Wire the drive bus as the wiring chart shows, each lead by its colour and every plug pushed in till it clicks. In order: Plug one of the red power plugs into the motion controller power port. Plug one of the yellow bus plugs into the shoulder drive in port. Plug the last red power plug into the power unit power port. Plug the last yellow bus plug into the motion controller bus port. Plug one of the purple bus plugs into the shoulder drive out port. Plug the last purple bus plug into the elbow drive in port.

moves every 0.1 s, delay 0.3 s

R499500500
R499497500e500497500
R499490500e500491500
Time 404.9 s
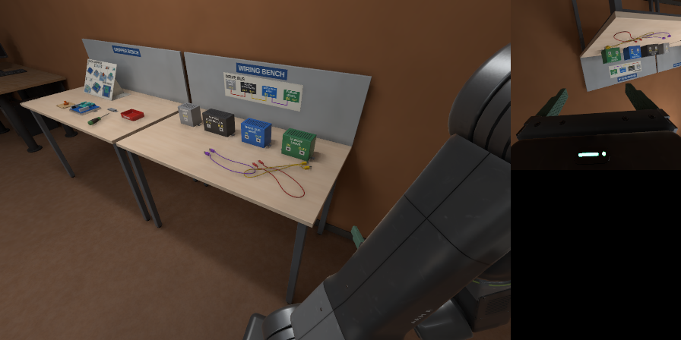C537 R581625350508527596401489512110e556516289 E520537

R499482500e499483500
R499477500e496478500
R500474501e491476499
R500476501e495478500
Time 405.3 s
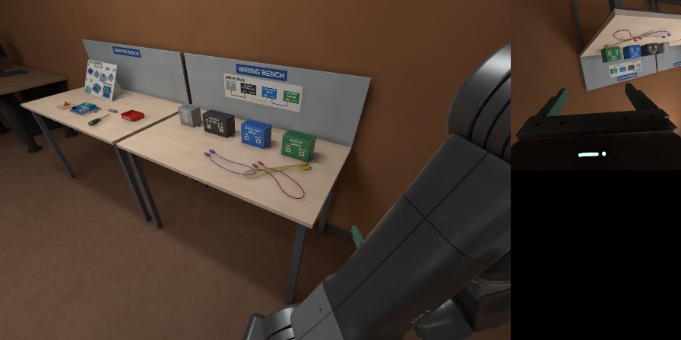C537 R581624350508527596401489512110e555516289 E520537

R499479500e499479500
R499483500e505481500
R499489500e512486502
hold
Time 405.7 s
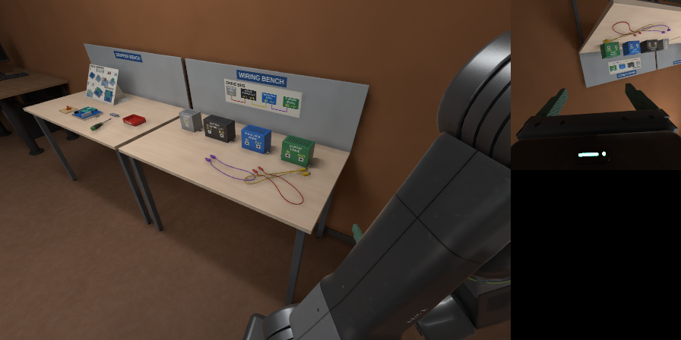C537 R581623350508527596401489511110e553515288 E520537

hold
hold
hold
hold
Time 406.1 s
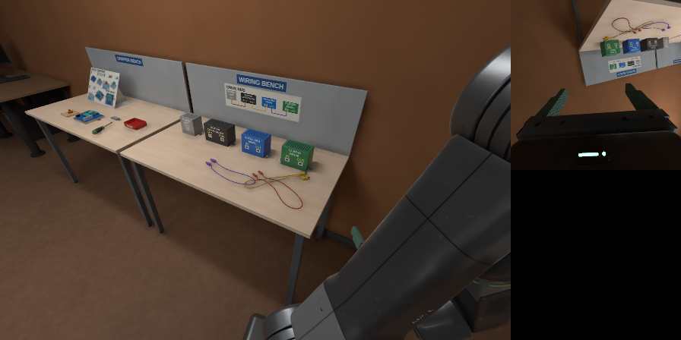C537 R581625350508527596401489512110e556517289 E520537

B501501500
B503505499
B507510498
B511516497
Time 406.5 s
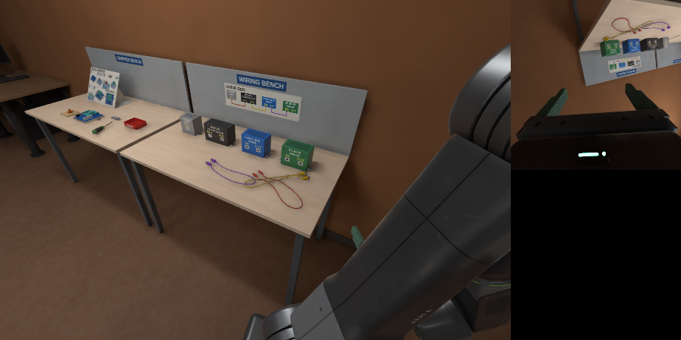C537 R581625350508527596401489512110e556516289 E520537

B515521496
B518525495
B521530494
B525535493
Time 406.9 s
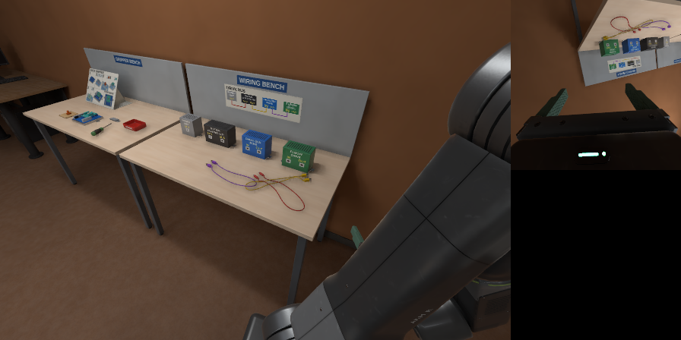C536 R581624350508527596401489511110e556516289 E520537

B528539493
B530543492
B533546491
B535549490
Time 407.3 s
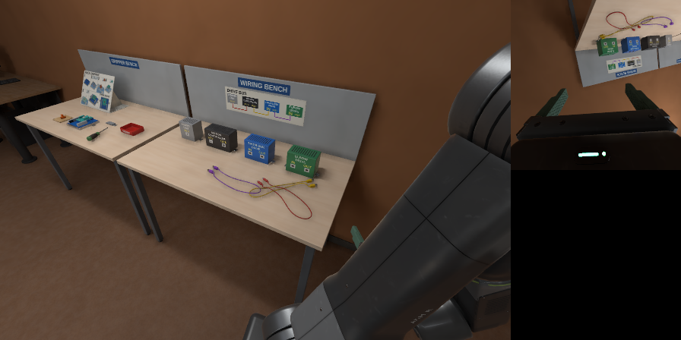C536 R581624350508527596401489511110e556516289 E520537

B537552490
B539555490
B541557490
B542558489
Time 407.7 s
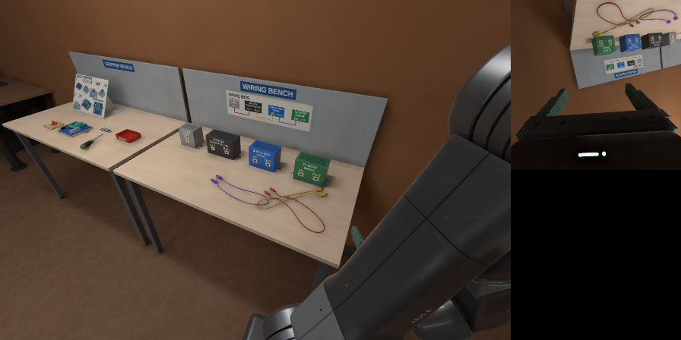C536 R581625350508527596401489511110e556516289 E520537

B542559488
B542559488
B542559489
B542559489
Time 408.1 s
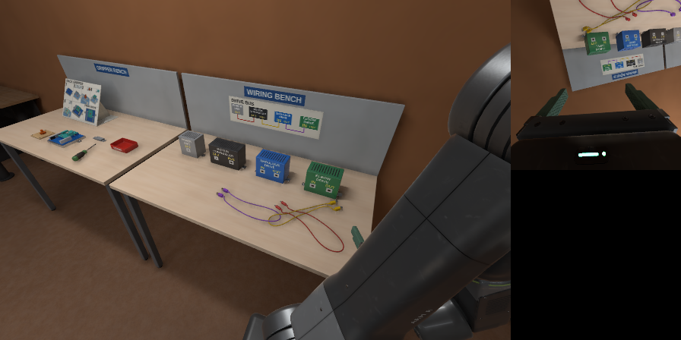C537 R581625350508527596401489512110e556516289 E520537

B542559489
B541557489
B539555489
B537552490
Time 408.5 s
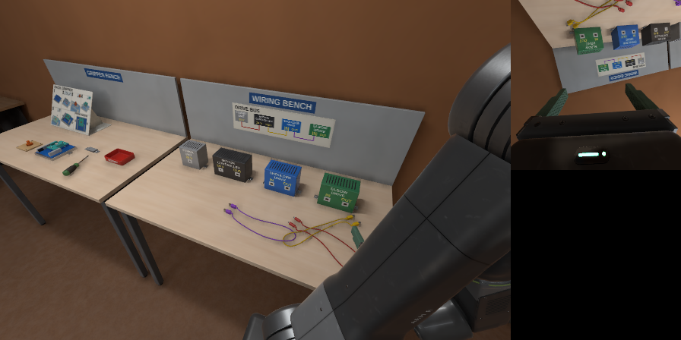C537 R581625350508527596401489512110e556516289 E520537

B535550491
B533547491
B531543492
B528539493
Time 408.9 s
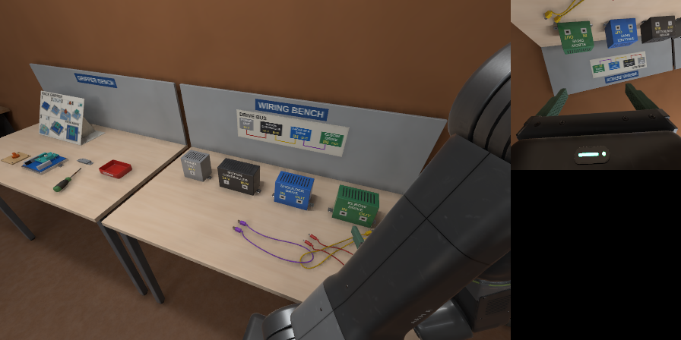C537 R581625350508527596401489512110e558516286 E520537

B525535493
B522531494
B519526495
B515521496
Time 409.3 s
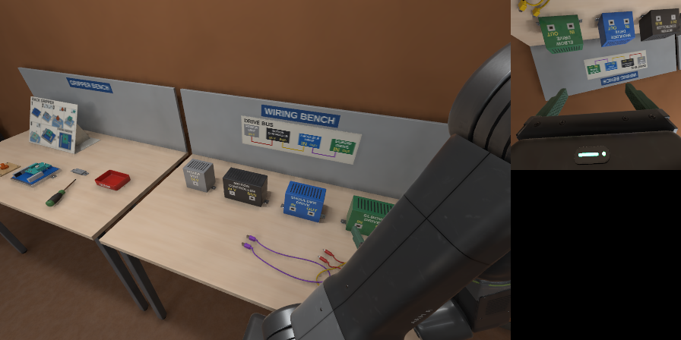C537 R581625350508527596401489512110e556516288 E520537

B511516497
B507510498
B504505499
hold
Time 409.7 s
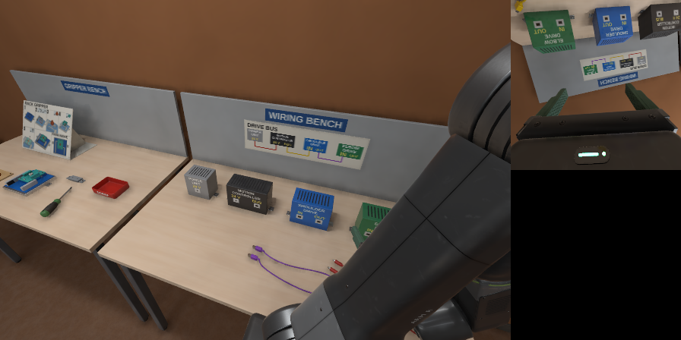C537 R581625350508527596401489512110e556516288 E520537

hold
hold
hold
hold
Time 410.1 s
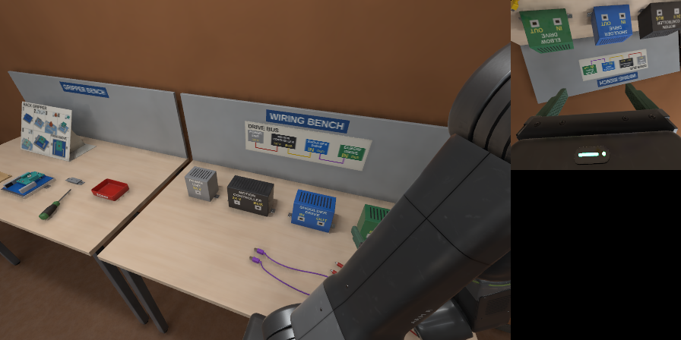C537 R581625350508527596401489512110e556516289 E520537

E490506
E467519
E440535
E426543
E434538
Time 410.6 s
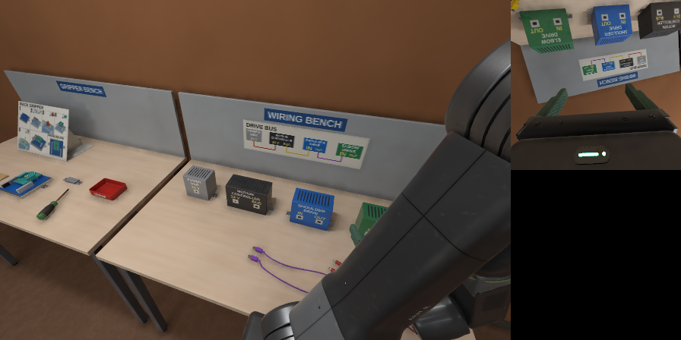C537 R578624351506527596401489509110e555516290 E518537

hold
hold
hold
hold
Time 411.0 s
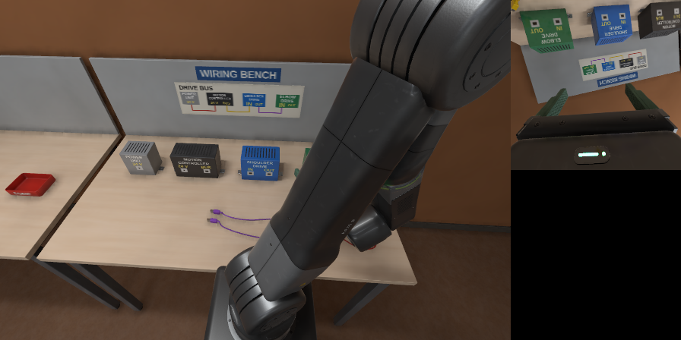C547 R539621370478527594403489480110e534513305 E501547

hold
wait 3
R498501499499499499500
R497503498498498498500
R495506496497497497500
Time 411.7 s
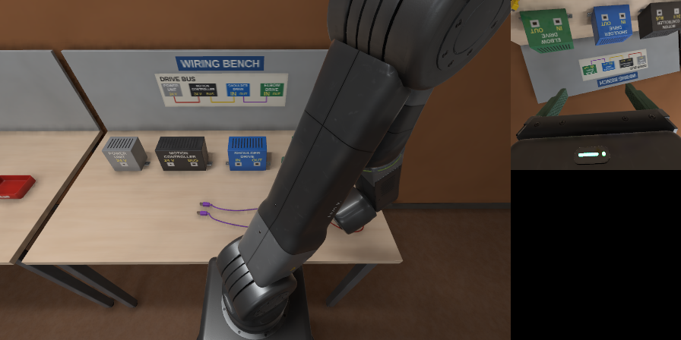C548 R536620371476527593403489478110e533512306 E500548

R494509494496495496500
R492512491495493495500
R492515489494492493500
R491518486492490491500
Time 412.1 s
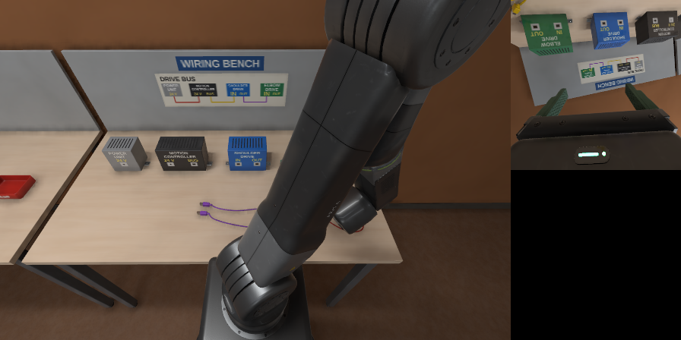C548 R534623370473531591404492474110e532512306 E500548

R491520484491488490500
R493522481490487488500
R496524478489486486500
R499524475489484484500
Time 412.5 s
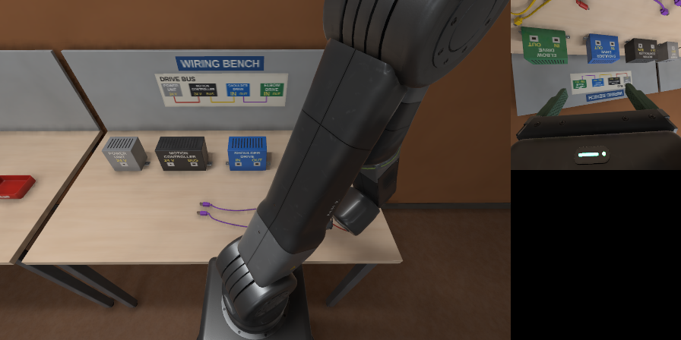C548 R531631364464545582408500460110e532512307 E500548

R503524473489482483500
R508523471489480481500
R513522470489478479500
R519520470489477478500
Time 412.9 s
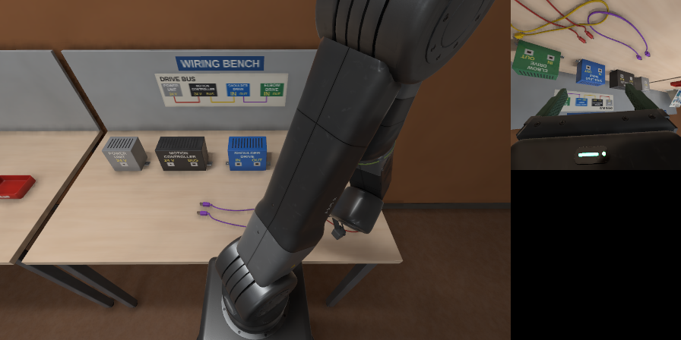C548 R531641353460565564422512438110e530512307 E500548

R527518472490476477500
R534514475491474475500
R540509480491472473500
R544504487492471472500
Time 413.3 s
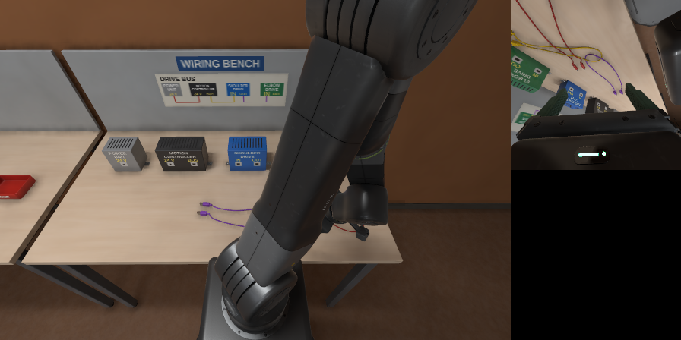C548 R539650340466585540454522414110e528512308 E500548

R548498494493469472500
R551492503494467472500
R551486513496466471500
R549480523497465471500
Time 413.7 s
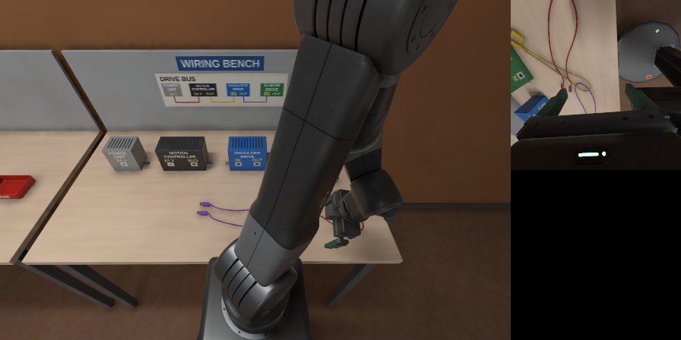C548 R558652334491598520505520402110e525511309 E500548

R544475532498463472500
R537471542499461472500
R529468550500461473500
R519468554501462475500
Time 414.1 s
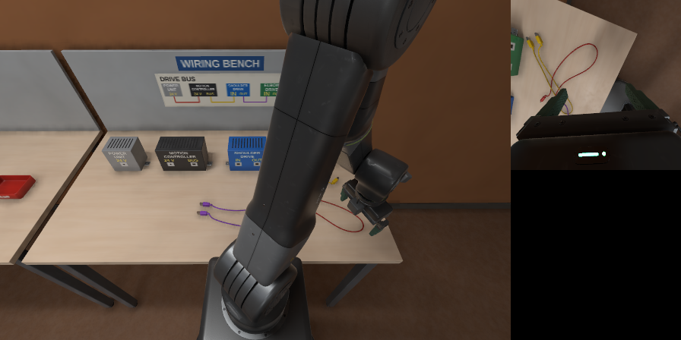C548 R580644343522596519559502419110e522510310 E500548

R511480549504467480500
R503504535507474489500
R496527525507476496500
R487538520507474501500
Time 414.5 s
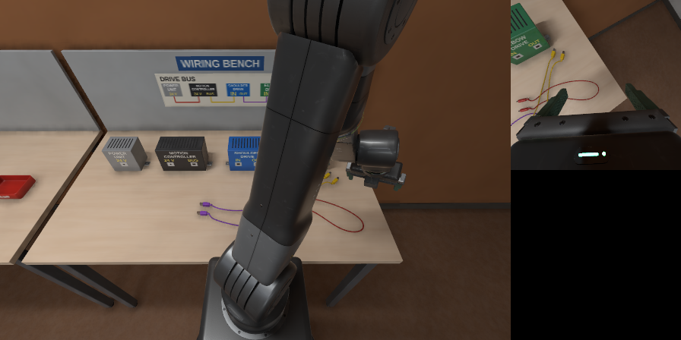C548 R589633365539584538589476461110e521511311 E500548

R475540520508471503500
R467535522507469504500
R464528523504470504500
R462523521502473505500
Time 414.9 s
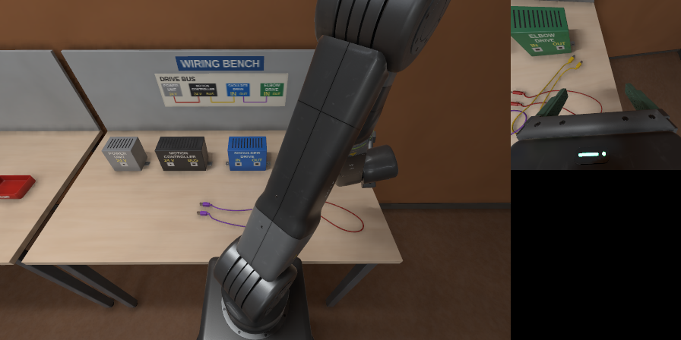C548 R583647375522578558597476496110e537519323 E500548

R461521517501474505500
R460521511500475506500
R460520504499476507500
R461518500499477507500
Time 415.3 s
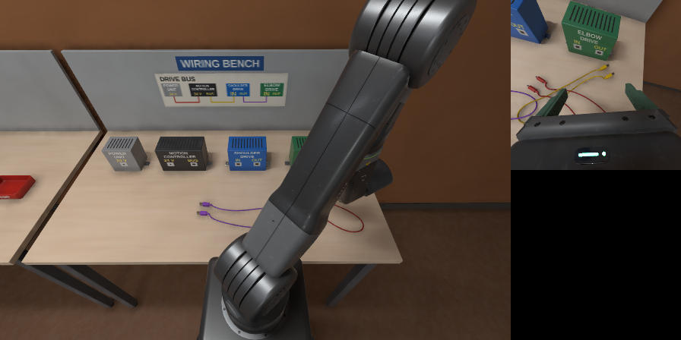C548 R568658385490576564592482536110e549527331 E500548

R462515497499478507500
R465511495500479506500
R468506495500480505500
R472504494499481504500
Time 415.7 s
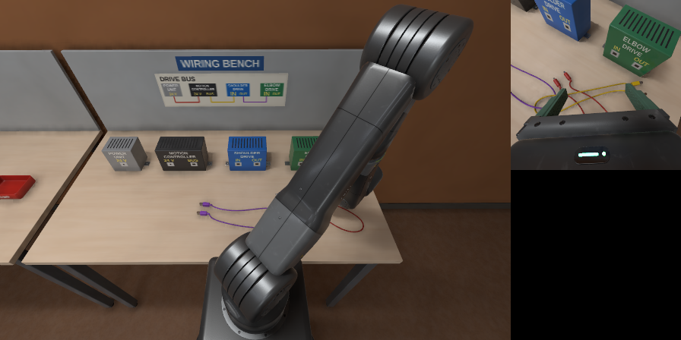C548 R551666386462575554575491565110e556535336 E500548

R476503493499483503500
R479503492499485503500
R482502491499487503500
R485502491499488502500
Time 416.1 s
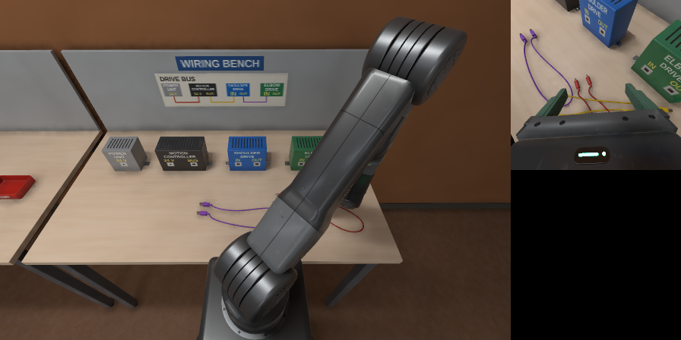C548 R539668383445573540554495584110e558538339 E500548

R487502491499490502500
R490501493499492502500
R493501494499494501500
R495501496
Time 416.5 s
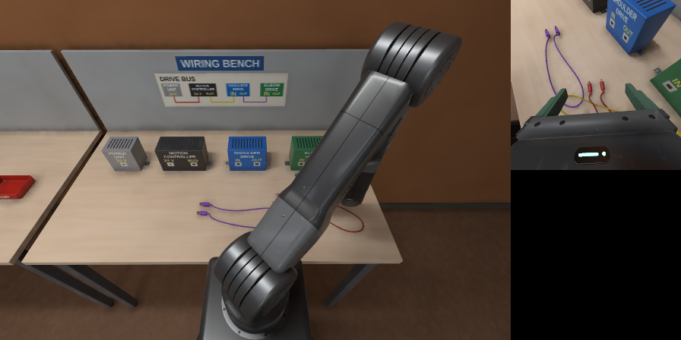C548 R532669380436572528538498592110e559540341 E500548

R497500497499499500500
hold
R499499499500499500500
hold
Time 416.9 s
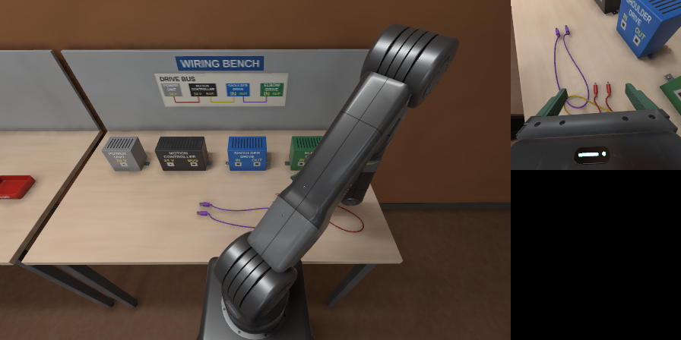C548 R530670378434571523533500594110e559541342 E500548

hold
hold
hold
hold
R498499499
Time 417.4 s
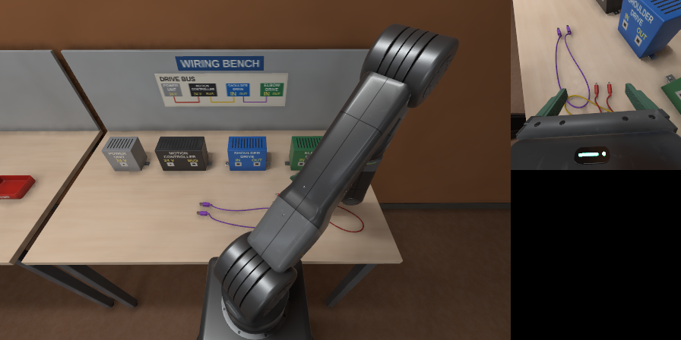C548 R530670378434571523532500595110e559541342 E500548

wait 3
R499501500500500500460
R498504500500500500460
R496507500500500500460
R495509500
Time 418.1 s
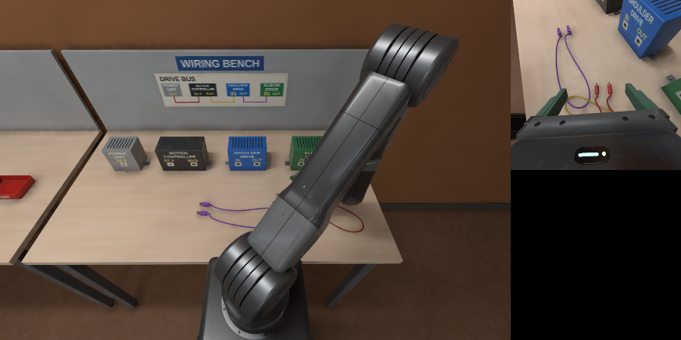C548 R530670378433571523532500595110e559541342 E500548

R494512501500499500460
R493515501501499500460
R493517501501499500460
R493517501500500500476
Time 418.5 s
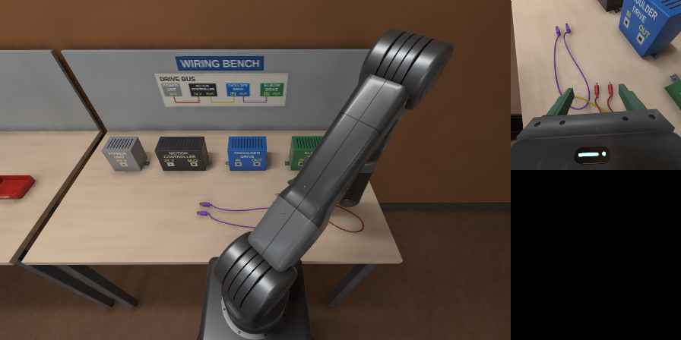C548 R528674378433571522532500595066e560544345 E500548

R493517501
R493518501
R493518501500499499500
R494517501
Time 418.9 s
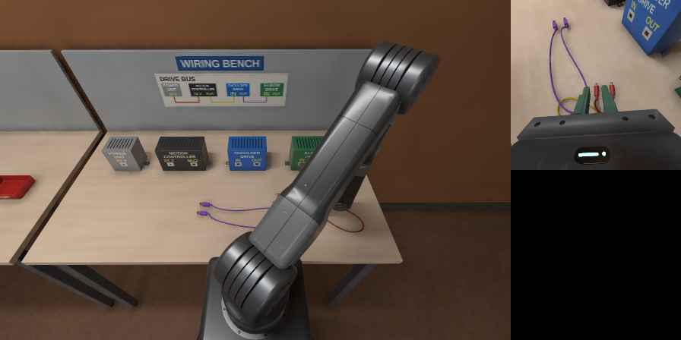C548 R526682379433571522531500595021e562551351 E500548

R494514501
R496510501
R497506500
R498504500
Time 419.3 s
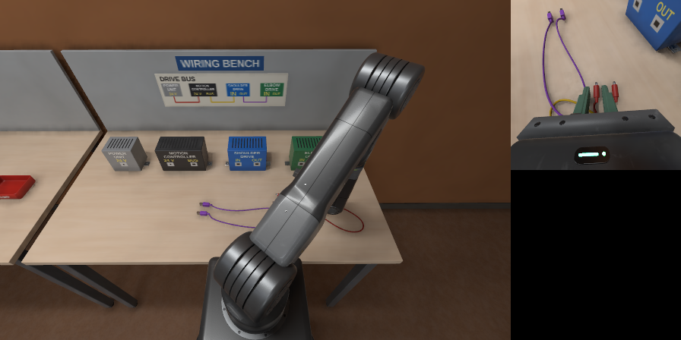C548 R523689380433571521530500595021e563558356 E500548

hold
hold
R499499499500500500479
hold
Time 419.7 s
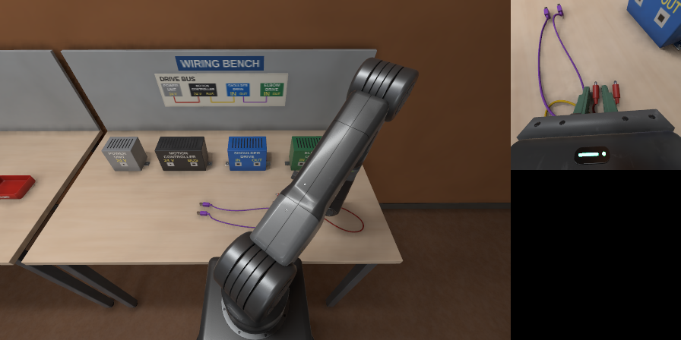C548 R523691380433571521530500595021e563560358 E500548

hold
hold
hold
hold
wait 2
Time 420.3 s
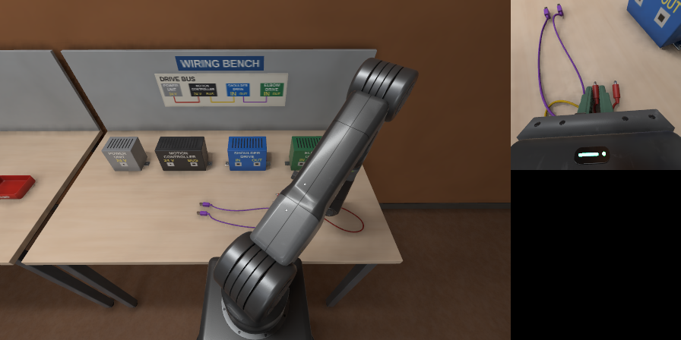C548 R523691380433571521530500595011e563560358 E500548

R499496499
R498492499501501500500
R496487499500503500500
R492484500500505501500
R486482502500509501500
R478482503500512500500
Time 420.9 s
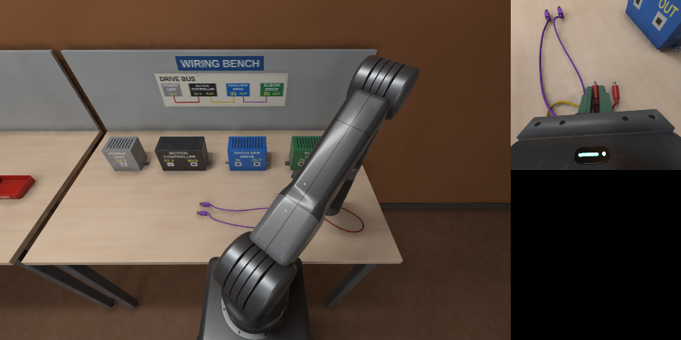C548 R522689380433571522532500595011e562558357 E500548

R469484506501514498500
R462486508502513496500
R456487510503510493500
R452487512504507491500
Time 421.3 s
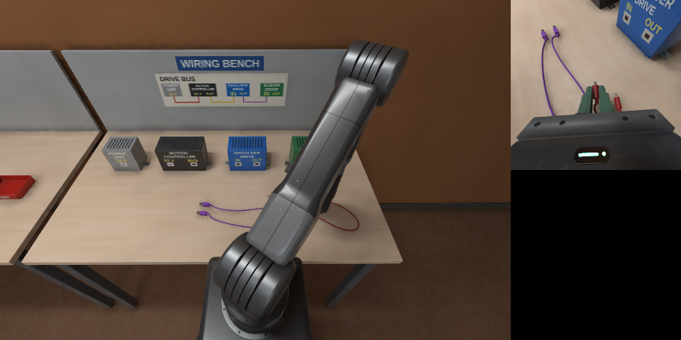C548 R513681382438571534548500588011e549549360 E500548

R450489513505505490500
R449490513506503490500
R449492514508502490500
R449494514509503492500
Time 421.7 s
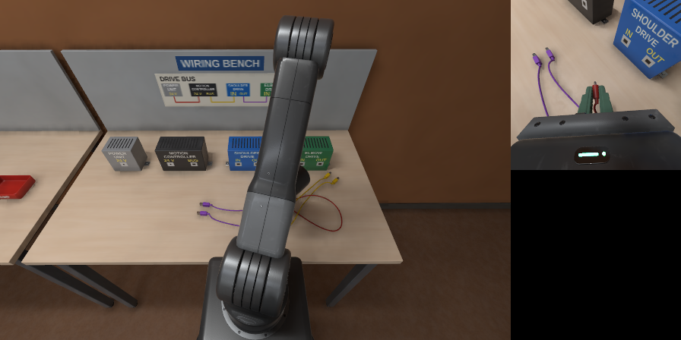C548 R494676387451575544557489582011e513542367 E500548

R449496514509504494500
R449497513508505495500
R449498513508508497500
R449500513508511499500
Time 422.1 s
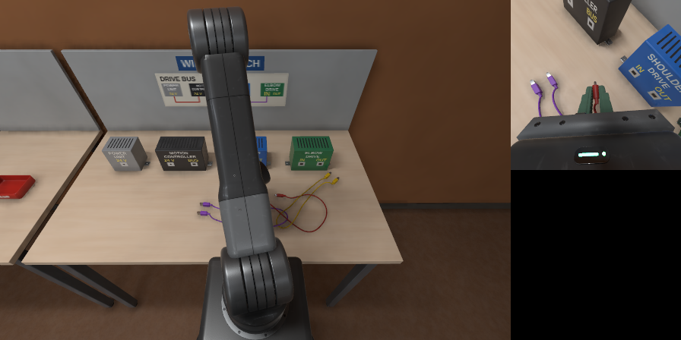C548 R472673393462574555557472577011e477539362 E500548

R451502512507513502500
R453502511505514504500
R456503510503516506500
R460504509502517507500
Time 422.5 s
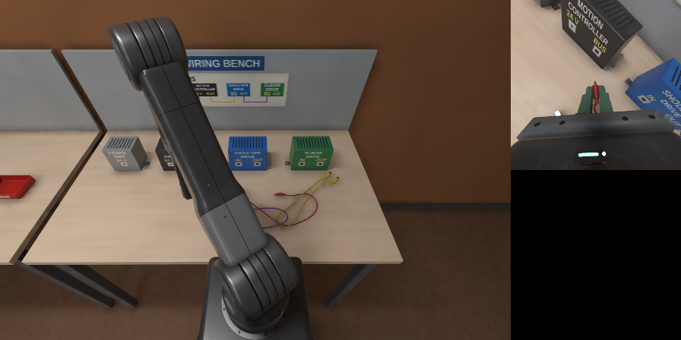C548 R449674399473568568567463564011e453542351 E500548

R464504508501517508500
R468504507499516509500
R472505506497516510500
R474505505497516510500
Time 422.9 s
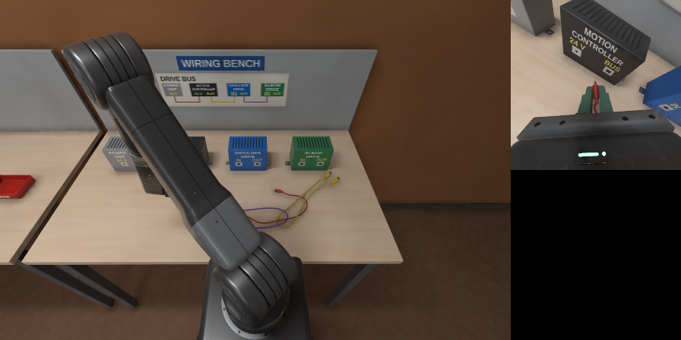C548 R431675404484563576584468544011e441545344 E500548

R477505505496515510500
R480505505495515510500
R483505505495514510500
R484505505495513510500
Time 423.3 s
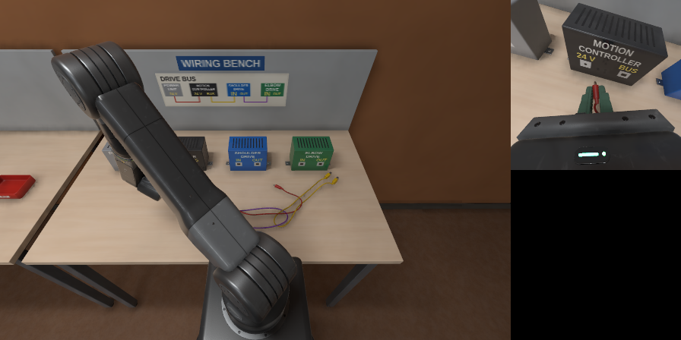C548 R420678406492564577595481526011e438548343 E500548

R488506505496510508500
R492506505497507506500
R496505504498504503500
R499502503499502501500
